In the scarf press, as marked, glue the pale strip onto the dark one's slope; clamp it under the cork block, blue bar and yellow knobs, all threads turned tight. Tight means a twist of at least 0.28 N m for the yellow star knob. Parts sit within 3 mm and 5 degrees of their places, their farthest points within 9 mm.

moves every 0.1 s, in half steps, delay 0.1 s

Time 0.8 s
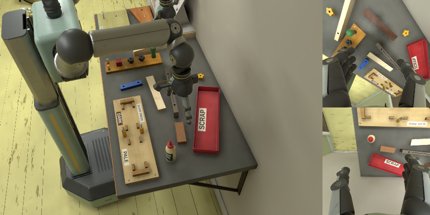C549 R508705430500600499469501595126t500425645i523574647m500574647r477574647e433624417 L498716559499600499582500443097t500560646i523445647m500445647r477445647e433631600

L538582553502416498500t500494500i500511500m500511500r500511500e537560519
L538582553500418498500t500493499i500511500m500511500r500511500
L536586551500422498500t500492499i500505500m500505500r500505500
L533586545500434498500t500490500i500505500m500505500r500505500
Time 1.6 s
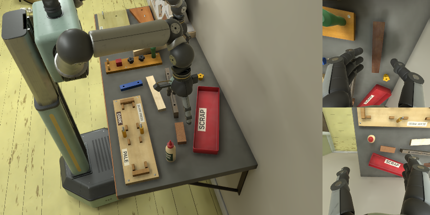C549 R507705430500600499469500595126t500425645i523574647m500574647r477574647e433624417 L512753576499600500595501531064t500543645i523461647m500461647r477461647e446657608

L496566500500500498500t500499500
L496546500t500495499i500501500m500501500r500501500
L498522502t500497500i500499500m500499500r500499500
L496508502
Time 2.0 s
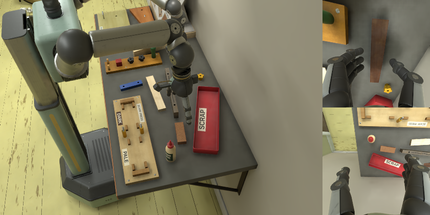C549 R508705430500600499469500595126t500425645i523574647m500574647r477574647e433624417 L512766576500600500595500532060t500540645i523463647m500463647r477463647e449666608

Li500499500m500499500r500499500
hold
hold
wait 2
L496496502
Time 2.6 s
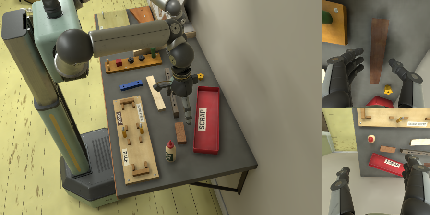C549 R507705430500600499469500595126t500425645i523574647m500574647r477574647e433624417 L512766576500600500595500532060t500540645i523462647m500462647r477462647e449667608

hold
hold
L496500502
L500514502t500496500i500504500m500504500r500504500
L502528500498498500500t500492499
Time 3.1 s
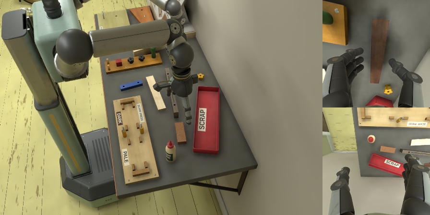C549 R507705430500600499469500595126t500425645i523574647m500574647r477574647e433624417 L512766576500600500595500532060t500540645i523462647m500462647r477462647e449666608

L502534498t500499500i500501500m500501500r500501500
L500532500t500498500i500501500m500501500r500501500
L498528500i500501500m500501500r500501500
L496524500
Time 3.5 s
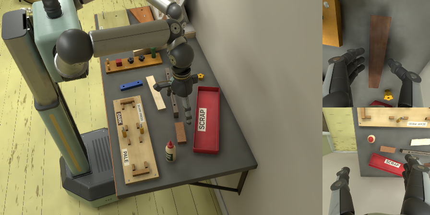C549 R508705430500600499469500595126t500425645i523574647m500574647r477574647e433624417 L513773576500600500595500532054t500536645i523465647m500465647r477465647e450671608

L496514500
L498504502
hold
hold
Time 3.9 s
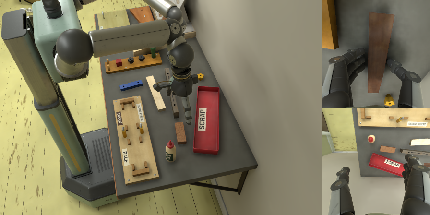C549 R507705430500600499469500595126t500425645i523574647m500574647r477574647e433624417 L512776576500600500595500532052t500535645i523465647m500465647r477465647e451673607

Lt500498500i500502500m500502500r500502500
Lt500495500i500505500m500505500r500505500
Lt500491500i500509500m500509500r500509500
Lt500495500i500506500m500506500r500506500
Lt500495500i500505500m500505500r500505500
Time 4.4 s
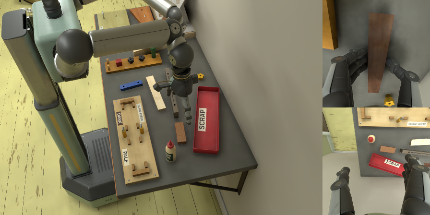C549 R507705430500600499469500595126t500425645i523574647m500574647r477574647e433624417 L513776576500600500595500532041t500530645i523471647m500471647r477471647e451673607

Lt500498500i500501500m500501500r500501500
Lt500488497i500506499m500506499r500506499
Lt500477492i500512497m500512497r500512497
L496496500t500470487i500516495m500516495r500516495
L496482500t500473489
L496462502t500475490
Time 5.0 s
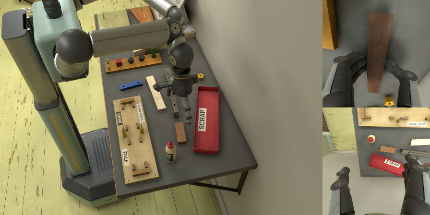C549 R507705430500600499469500595126t500425645i523574647m500574647r477574647e433624417 L512776576500600500595500532034t500526644i523474647m500474647r477474647e451673607

L488434506t500476491i500514496m500515496r500515496
L474414507500502500500t500477491m500514496r500514496
L445404514500504500500
L415402521500506500500t500477492
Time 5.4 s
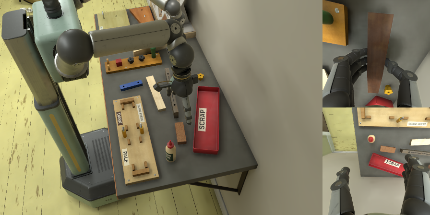C549 R508705430500600499469500595126t500425645i523574647m500574647r477574647e433624417 L510764577500600500595500532034t500526644i523474646m500474646r477474646e448665611

L397406527500506500500t500478492i500513497
L389410528500506500500e426422564
L385432526500508502500e422432557
L383456526500508502500e426458560
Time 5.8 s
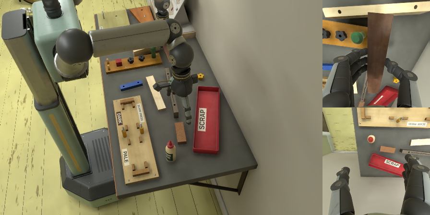C549 R507705430500600499469500595126t500425645i523574647m500574647r477574647e433624417 L490744581501600500596499528034t500526644i523474647m500474646r477474646e434650627

L387480526500508502500m500513496r500513496e434484560
L397494525500506502500e442494554
L421500519498504502500e457500539
L448500512498504502500
